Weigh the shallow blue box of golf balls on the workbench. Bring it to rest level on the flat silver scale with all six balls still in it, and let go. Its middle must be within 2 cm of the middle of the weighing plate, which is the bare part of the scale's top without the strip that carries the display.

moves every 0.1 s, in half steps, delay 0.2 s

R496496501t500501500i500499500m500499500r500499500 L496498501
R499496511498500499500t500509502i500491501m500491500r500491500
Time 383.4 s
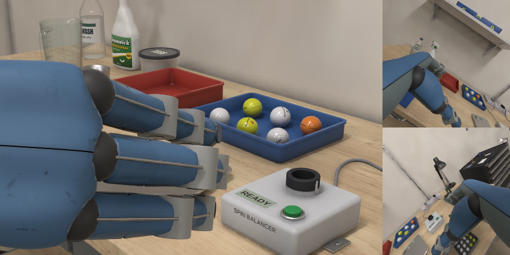C520 R478542360519544588598497480154t526483696i537667699m507668700r478668694e430420339 L378544523589541479473511404154t526517696i537333699m507332700r478331694e306429542

R502496524495498497500t500512502i500487501m500488500r500488500
R509496547492494494500t500515501i500487500m500488500r500488500
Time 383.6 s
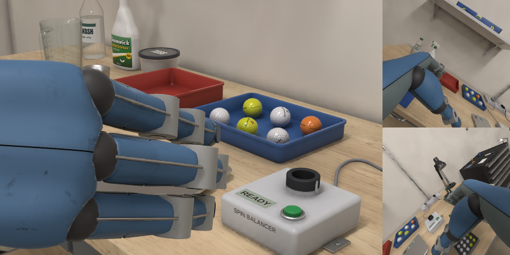C520 R478542360519544587598497480152t526486697i537663699m507665700r478665694e430420339 L378544523589541479473511404154t526517696i537333699m507332700r478331694e305429542

R513498569489492491500t500511500i500488500m500488500r500488500
R518500590484490488500t500509499i500488500m500488500r500488500
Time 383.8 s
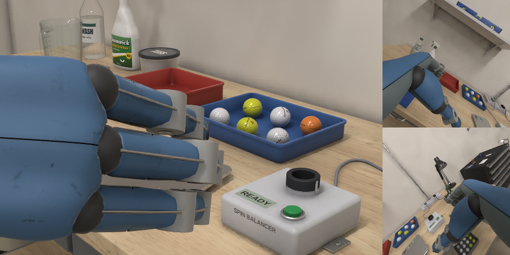C520 R479542364519546587598495481132t527496699i537653700m507656700r478656694e430419341 L378544523589541479473511404154t526517696i537333699m507332700r478331694e305429542

R521500608482490486500t500510500i500487500m500488500r500488500 L496496499
R524500620479490485500t500512500i500488500m500488500r500488500
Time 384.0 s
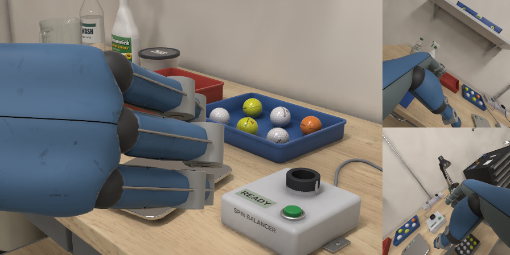C520 R481543371518549585598491484117t527503698i537645700m507648700r478648694e430418346 L378544523589541479473511404154t526517696i537333699m507332700r478331694e305429542

R524502624479488483500t500512500i500488500m500488500r500488500
R524502624477488484500t500510500i500488500m500488500r500488500e492496608
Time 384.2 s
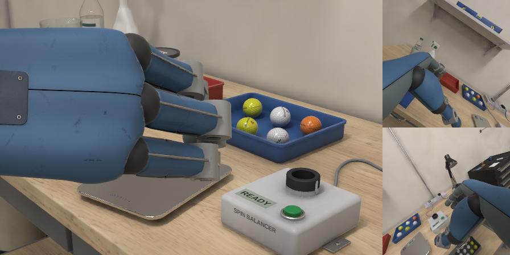C520 R483543379517552584598488487106t527508698i537638700m507642700r478642694e430418349 L378544523589541479473511404154t526517696i537333699m507332700r478331694e305429542

R524504624477488484500t500509500i500488500m500488500r500488500e489500613
R524504626479488483500t500510500i500488500m500488500r500488500e486502616 L498498499
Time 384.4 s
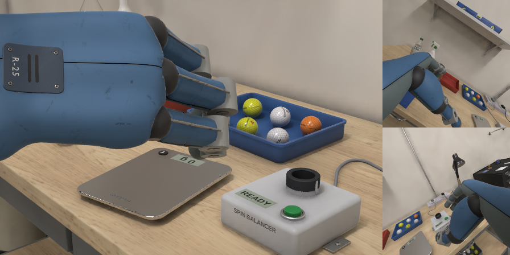C520 R485544390517556581598482492090t527516698i537630700m507634700r478634694e429416357 L378544523589541479473511404154t526517696i537333699m507332700r478331694e305428542

R524506626479488483500t500509500i500488500m500488500r500488500
R524506626479488483500t500509500i500488500m500488500r500488500
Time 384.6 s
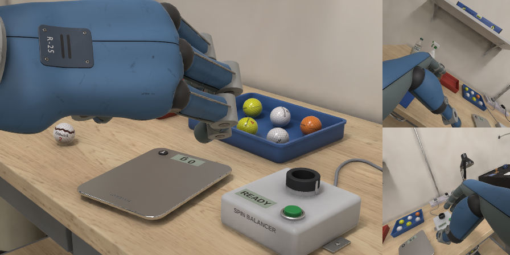C520 R489546403517562576597476499073t527523698i537620700m507624700r478624694e428416371 L378544523589541479473511404154t526517696i537333699m507332700r478331694e306428542

R524508626478488481500t500510500i500488500m500488500r500488500
R522508627478488481500t500510500i500488500m500488500r500488500e470518618
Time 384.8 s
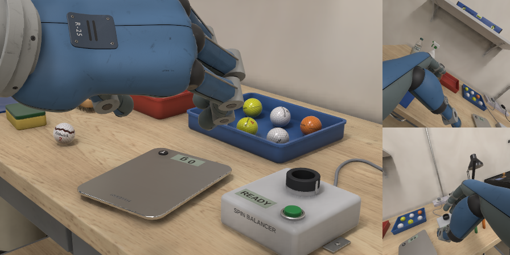C520 R491547414517566573596471504059t527529698i537612700m507616700r478616694e426416381 L378544523589541479473511404154t526517696i537333699m507332700r478331694e306428541

R522510627478488481500t500511500i500490500m500488500r500488500e466522619
R522512627479488483500t500511500m500495500r500495500e463526616
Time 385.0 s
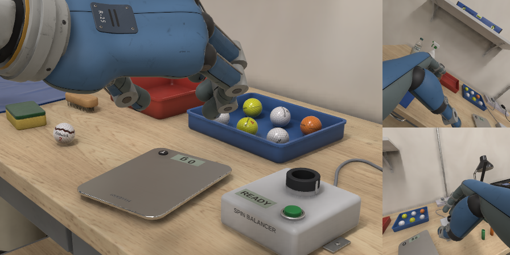C520 R494549426517570569594467510045t527535698i537604700m507608700r478608694e423417390 L378544523589541479473511404154t526517696i537333699m507332700r478331694e306428541

R524514626479490483500t500512500i500497500m500494500r500495500
R524514624478490481500t500502499i500497499m500498499
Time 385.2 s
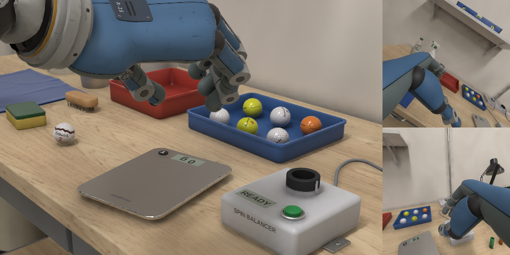C520 R496550437518574565591463517032t527542698i537599700m507601700r478602694e420418400 L378544523589541479473511404154t526517696i537333699m507332700r478331694e306428541

R524516624478490481500t501510497i500493498m500494498
R522518625478488481500t500502500i500499500m500499500
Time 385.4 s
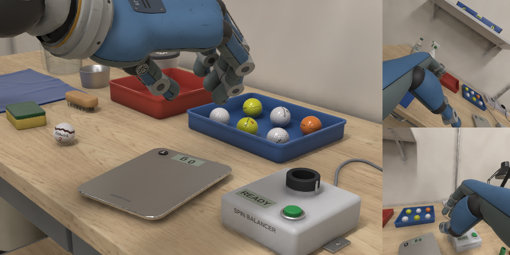C520 R499552448519577561589460523025t527548698i537597700m507599700r478599694e416420409 L378544523589541479473511404154t526517696i537333699m507332700r478331694e306428541

R522520625478488481500t500509499i500497500m500498500e457554599
R524522624480488479500t501515496i500494498m500497499
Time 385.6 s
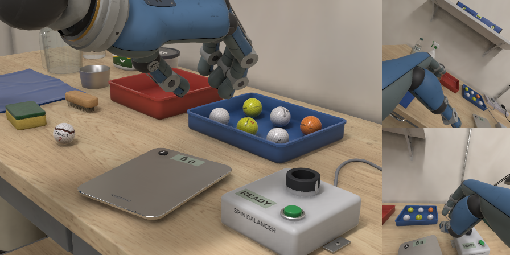C520 R501555459520580556586458529017t527552697i537594699m507597699r478599694e413423417 L378544523589541479473511404154t526517696i537333699m507332700r478331694e306428541

R521526623480490479500t500499500i500502500m500500501
R523528622480490481500t499494502i500506501m500502501
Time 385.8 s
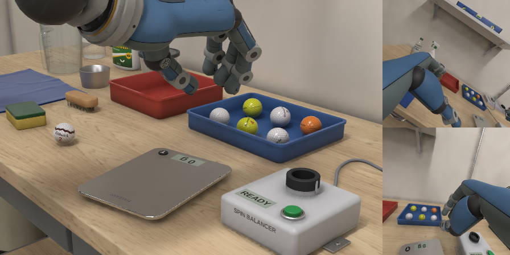C520 R503557469522583552582456536009t527558696i537592698m507596699r478599694e409427424 L378544523589541479473511404154t526517696i537333699m507332700r478331694e306428541

R522532620480490481500
R523536616480490481500e489572551
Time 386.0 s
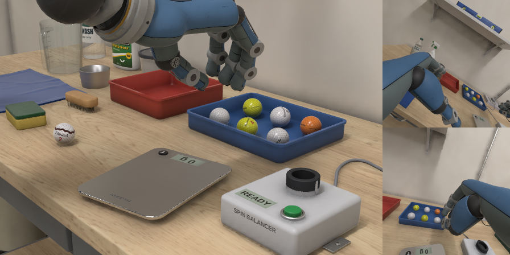C520 R506561480525585547578454542015t527555697i537595699m507597699r478599694e406432431 L378544523589541479473511404154t526517696i537333699m507332700r478331694e306428541

R522542610480490481500e494578545
R522544598485492481500e498584540
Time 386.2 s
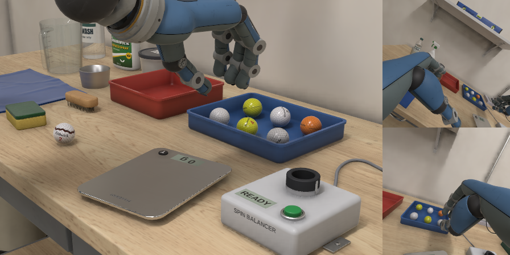C520 R508565491527587542574454548019t526552698i537597699m507598700r478599694e404437436 L378544523589541479473511404154t526517696i537333699m507332700r478331694e306428541

R521544583490494486500e500588537
R517544564
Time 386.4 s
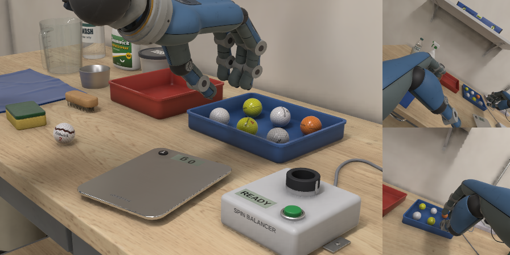C520 R511569500529588538571453553019t526552698i537597699m507598700r478599694e404443439 L378544523589541479473511404154t526517696i537333699m507332700r478331694e306428541

R515540548500500494500
R512536528
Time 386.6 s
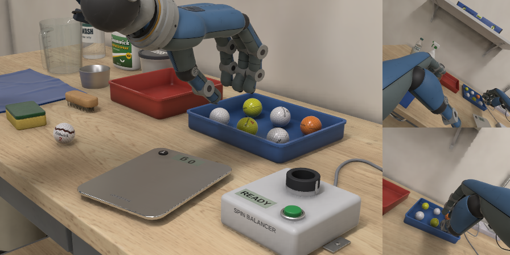C520 R512574507531588536569453556019t526552698i537597699m507598700r478599694e404449441 L378544523589541479473511404154t526517696i537333699m507332700r478331694e306428541

R511530516
R508518506
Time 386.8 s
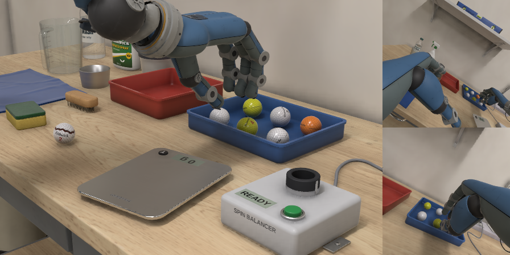C520 R513578510531588536569453556019t526552698i537597699m507598700r478599694e404454442 L378544523589541479473511404154t526517696i537333699m507332700r478331694e306428541

hold
hold
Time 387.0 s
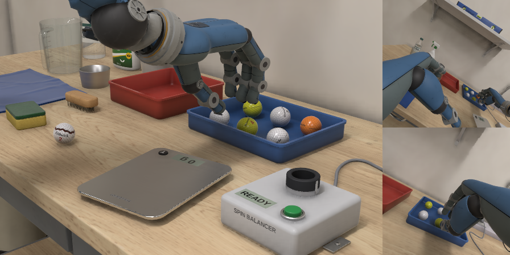C520 R514580511532588536569453555019t526552698i537597699m507598700r478599694e405455443 L378544523589541479473511404154t526517696i537333699m507332700r478331694e306428541

hold
L498498499
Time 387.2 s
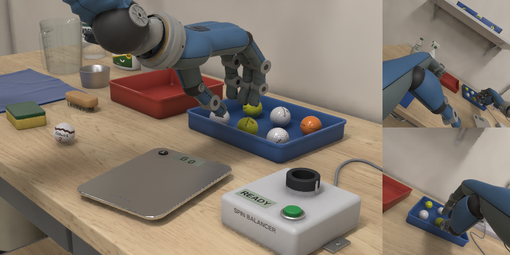C520 R515581511532587536568452555019t526552698i537597699m507598700r478599694e405457443 L378544523589541479473511404154t526517696i537333699m507332700r478331694e306428541

hold
hold
hold
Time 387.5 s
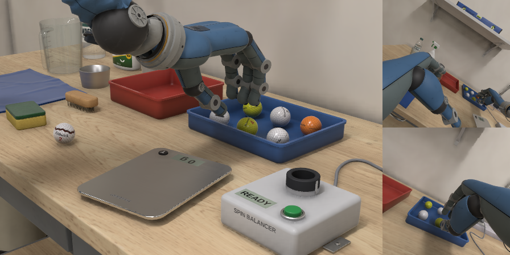C520 R515581511533587536568452555019t526552698i537597699m507598700r478599694e405458443 L378544523589541479473511404154t526517696i537333699m507332700r478331694e306428541

R497494497
R497492497
hold
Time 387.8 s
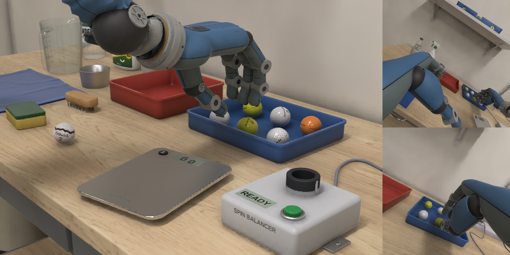C520 R515580511533587536568452555019t526552698i537597699m507598700r478599694e405458443 L378544523589541479473511404154t526517696i537333699m507332700r478331694e306428541

hold
hold
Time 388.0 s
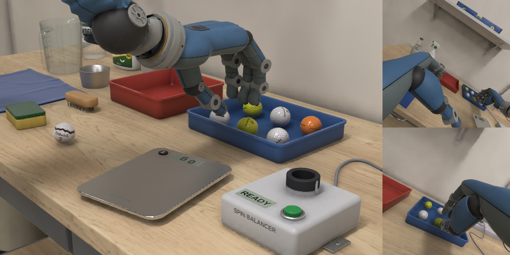C520 R515580511533587536568451555019t526552698i537597699m507598700r478599694e405457443 L378544523589541479473511404154t526517696i537333699m507332700r478331694e306428541

hold
R499514498
R502532499
R504552499
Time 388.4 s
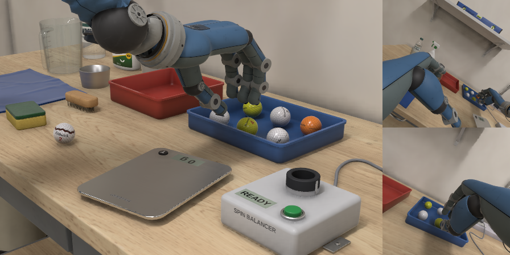C520 R515580511533587536568452555019t526552698i537597699m507598700r478599694e405458443 L378544523589541479473511404154t526517696i537333699m507332700r478331694e306428541

R504558499
R501554496
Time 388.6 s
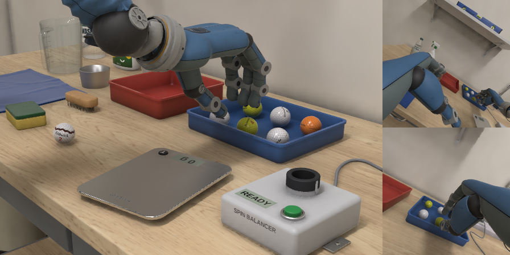C520 R515584511532587536568452555019t526552698i537597699m507598700r478599694e406462443 L378544523589541479473511404154t526517696i537333699m507332700r478331694e306428541

R499546496
R497532497
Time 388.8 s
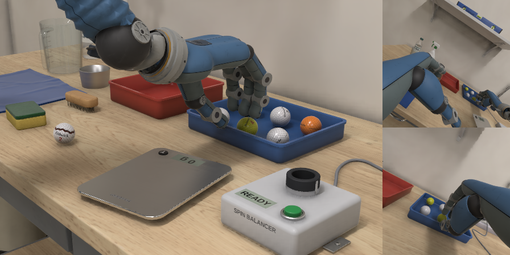C520 R516590512532588536568452555019t526552698i537597699m507598700r478599694e408466443 L378544523589541479473511404154t526517696i537333699m507332700r478331694e306428541

R498522499
R498510499
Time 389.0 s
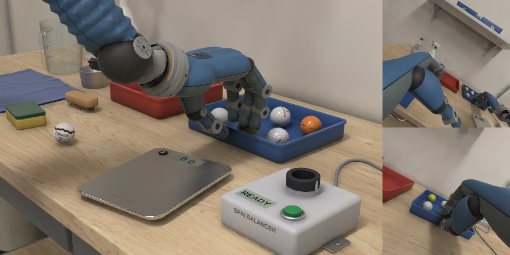C520 R516594511532587536568452555019t526552698i537597699m507598700r478599694e408470443 L378544523589541479473511404154t526517696i537333699m507332700r478331694e306428541

hold
hold
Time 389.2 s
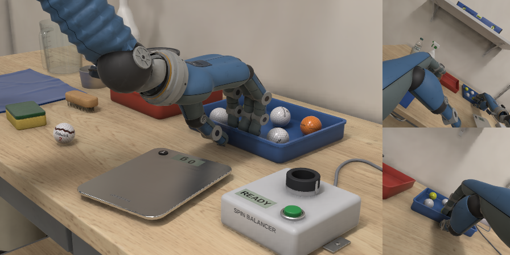C520 R516596511532587536568452555019t526552698i537597699m507598700r478599694e409471443 L378544523589541479473511404154t526517696i537333699m507332700r478331694e306428541

Rt500504500i500497500m500495500r500495500
hold
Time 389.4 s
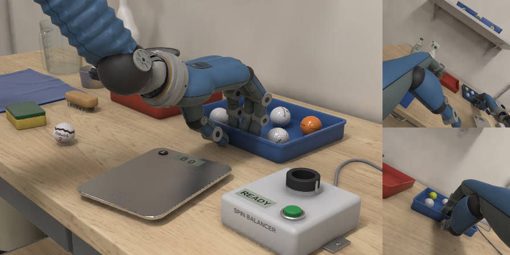C520 R516596511533587537568452555019t527553697i537597699m507598700r478599694e409471443 L378544523589541479473511404154t526517696i537333699m507332700r478331694e306428541

Rt500504501i500496501m500495500r500494500
Rt500503501i500496501m500495500r500495500
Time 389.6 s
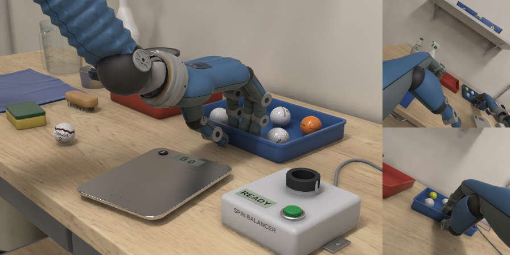C520 R516596511533587536568452555014t527555698i537596699m507595700r478596694e409471443 L378544523589541479473511404154t526517696i537333699m507332700r478331694e306428541

Rt500503500i500495500m500495500r500495500
Rt500499500i500493500m500495500r500499500
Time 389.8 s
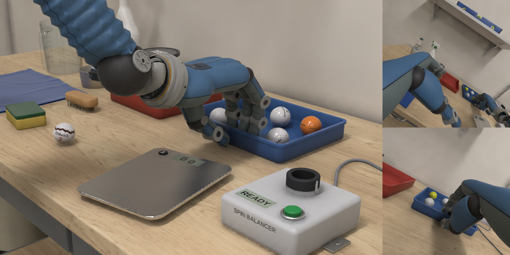C520 R516596511533587536568452555010t527557698i537594700m507592700r478592694e409471443 L378544523589541479473511404154t526517696i537333699m507332700r478331694e306428541

Ri500493500m500495500
Rt500502499i500499499m500499499r500498499
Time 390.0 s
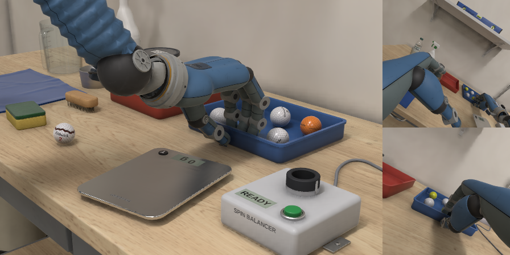C520 R516596511533587536568452555006t527558698i537591700m507589700r478591694e409471443 L378544523589541479473511404154t526517696i537333699m507332700r478331694e306428541

Rt501513496i500495497m500498498r500497499
Rt502524492i500489495m500495497r500496499
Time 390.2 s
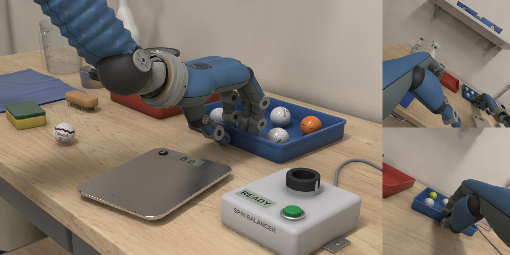C520 R516596511533587536568452555005t527557698i537587701m507587700r478591694e409471443 L378544523589541479473511404154t526517696i537333699m507332700r478331694e306428541

Rt503530489i499484494m501491496r501495498
hold
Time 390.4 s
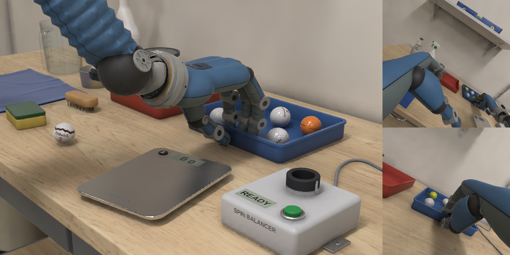C520 R516597511532587536568452555003t527558698i537587699m507588700r478590694e409471443 L378544523589541479473511404154t526517696i537333699m507332700r478331694e306428541

Rr501495498
hold
